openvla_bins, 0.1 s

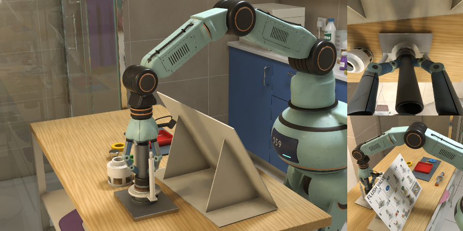R -83 145 1474, 2 95 31, -11 31 -95, 26, tips 0 -18 146, 19 12 146, -19 11 146. Base. Camera 695, -2 -95 -30

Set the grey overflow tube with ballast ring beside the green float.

127 112 122 128 128 128 19 128 128 128 128 128 128 128 128 128 128 128 128
